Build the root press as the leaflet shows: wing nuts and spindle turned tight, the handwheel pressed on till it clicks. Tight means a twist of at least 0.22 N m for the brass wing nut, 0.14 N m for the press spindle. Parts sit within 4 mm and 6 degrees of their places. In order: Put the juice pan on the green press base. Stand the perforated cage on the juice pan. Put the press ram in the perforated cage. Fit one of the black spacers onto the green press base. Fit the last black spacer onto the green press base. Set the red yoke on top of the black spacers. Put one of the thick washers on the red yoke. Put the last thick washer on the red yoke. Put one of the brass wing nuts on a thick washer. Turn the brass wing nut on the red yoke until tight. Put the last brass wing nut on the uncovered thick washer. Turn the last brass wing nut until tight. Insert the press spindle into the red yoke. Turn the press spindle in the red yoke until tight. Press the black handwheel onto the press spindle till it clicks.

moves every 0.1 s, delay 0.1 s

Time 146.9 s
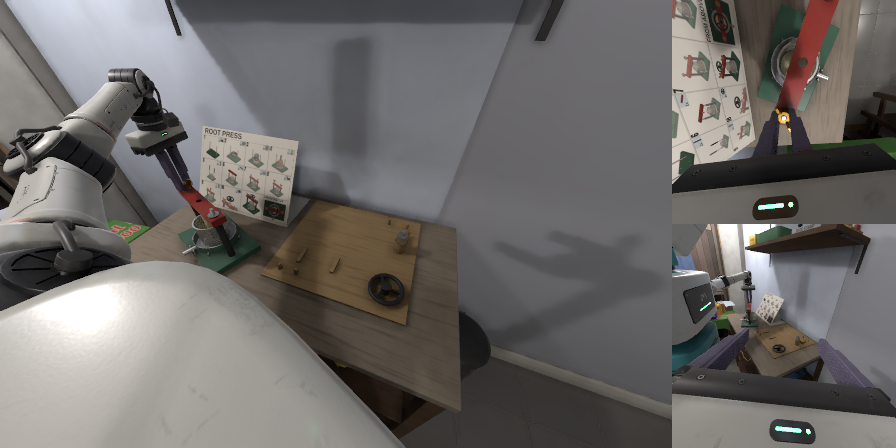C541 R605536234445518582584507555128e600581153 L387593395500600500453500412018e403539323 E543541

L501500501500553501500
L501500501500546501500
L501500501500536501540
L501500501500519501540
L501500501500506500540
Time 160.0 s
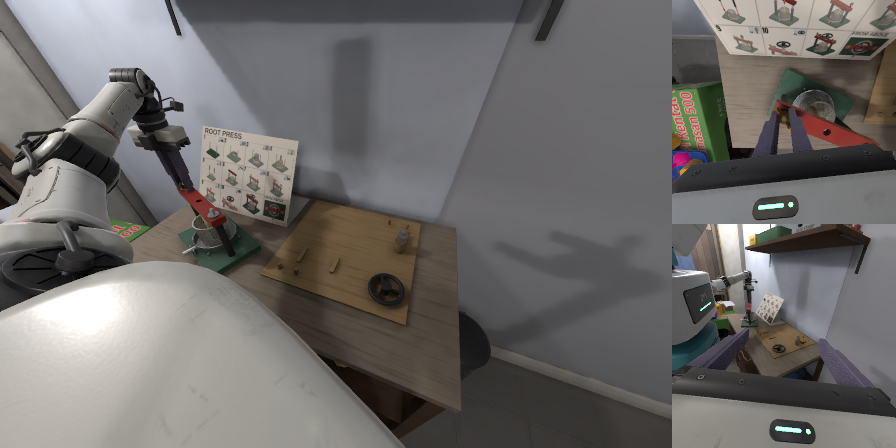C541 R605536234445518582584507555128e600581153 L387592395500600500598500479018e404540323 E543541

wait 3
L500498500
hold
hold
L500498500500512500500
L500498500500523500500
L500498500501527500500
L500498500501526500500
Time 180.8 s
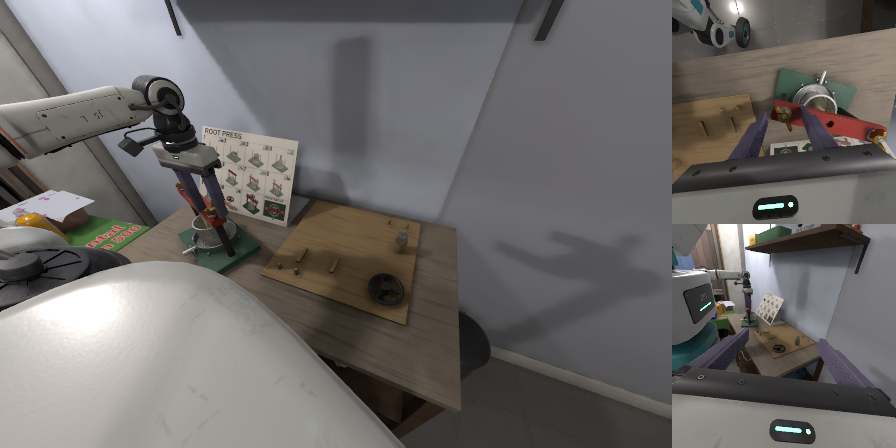C541 R605536234445518582584507555128e600581153 L422592363500600500406500533062e384529298 E543541

L500500500500471500500
L500500500500459500500
L500500500500451500500
L500500500500447500500e500500500
L500500500500446500500
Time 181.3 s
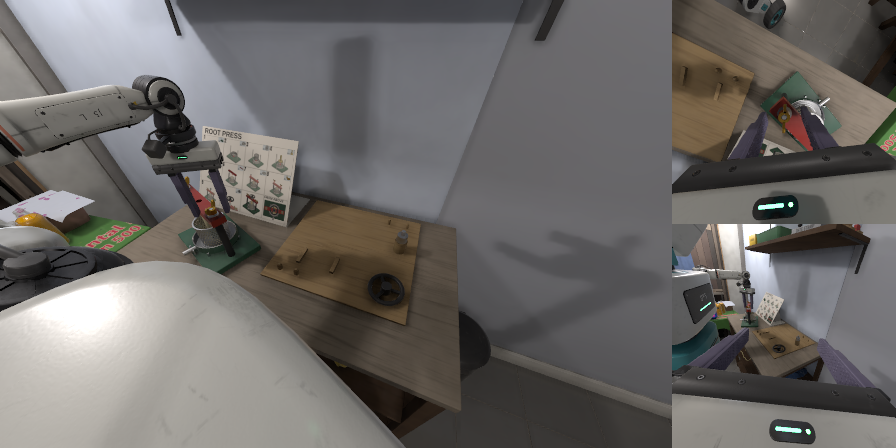C541 R605536234445518582584507555128e600581153 L422591363500600500409500458062e385527298 E543541

L500500500500446500500
L499500500500446500500
L500500500500446500500e500500500
L500500500500446500500
L500500500500446500500
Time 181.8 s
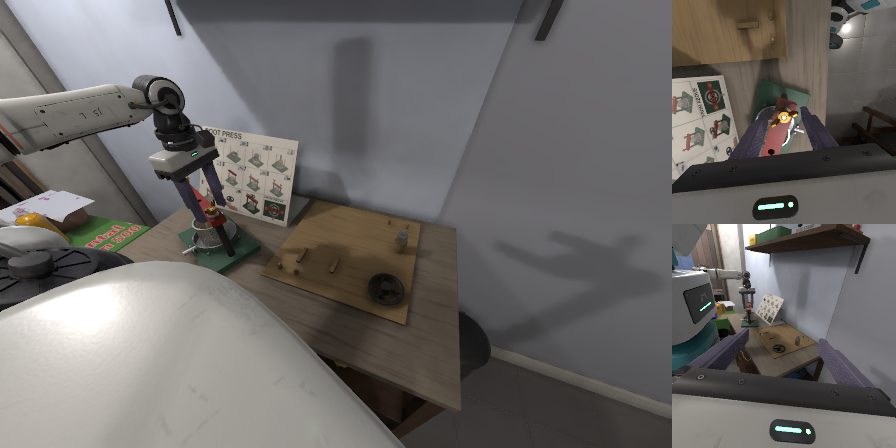C541 R605536234445518582584507555128e600581153 L422591363500600500490500401062e385526298 E543541

L500500500501446500500
L500500500501446500500e500500500
L500500500500446500500
L501500500500446499500
L500500500500446500500
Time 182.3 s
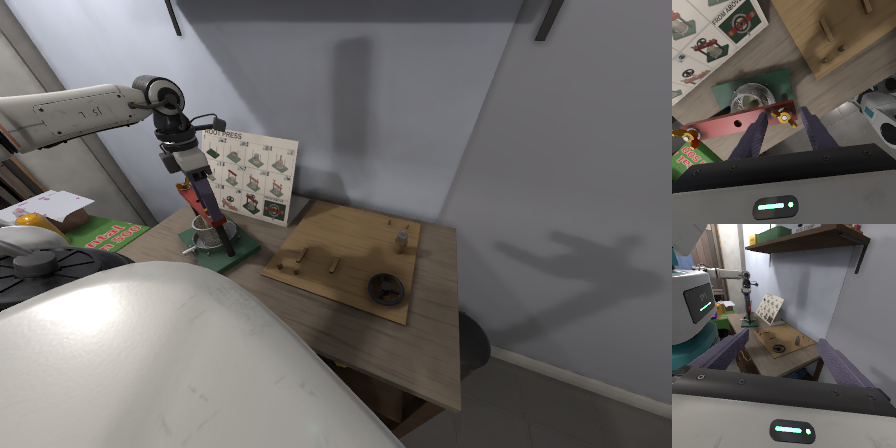C541 R605536234445518582584507555128e600581153 L422592363500600500586500450062e385525297 E543541

L500499500500446500500
L500500500500446500500e500498499
L500500500500446500500
L500500500500446500500
L500500500500446500500e500498499
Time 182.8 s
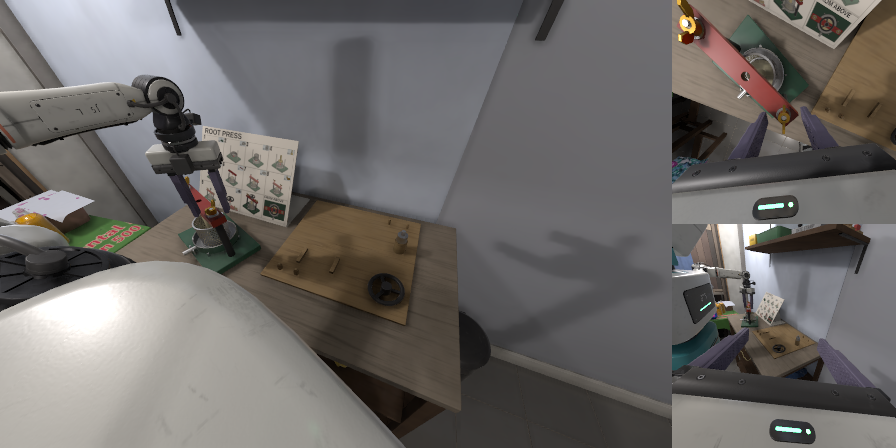C541 R605536234445518582584507555128e600581153 L422591363500600500587500549062e385522297 E543541

L500500500500447500500
L500500500500447500500
L500500500500446501500
L500500500500446500500e501498501
L500500500500446500500
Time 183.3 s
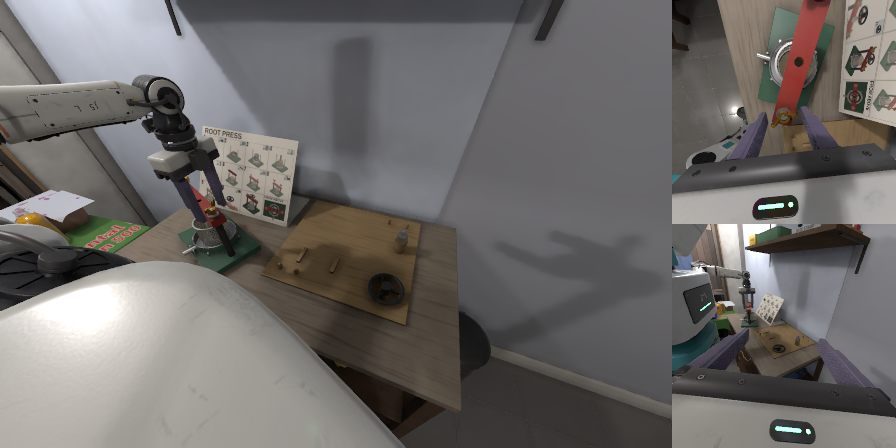C541 R605536234445518582584507555128e600581153 L422591363500600500514500599062e386521297 E543541

L500500500500446500500
L500500500500448500500
L500500500500455500500e500498499
L500500500500465500460
L500500500500481500460
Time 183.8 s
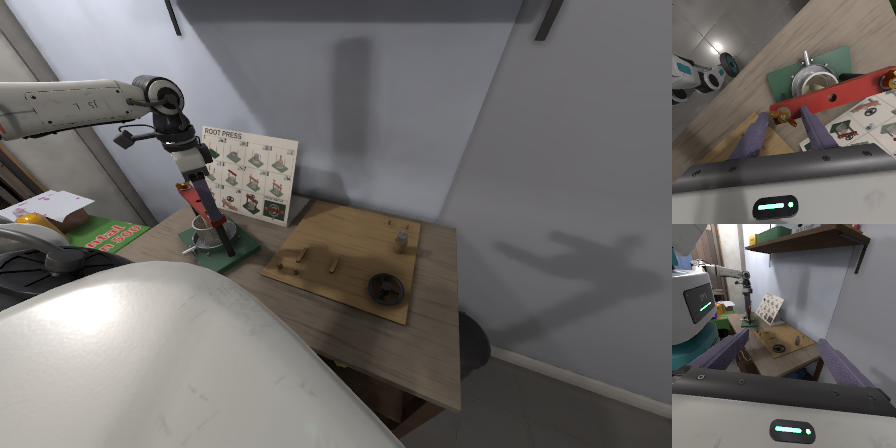C541 R605536234445518582584507555128e600581153 L422591363500600500432500573062e386519297 E543541

L500500500500495500460
hold
hold
L500500500500500500460
hold
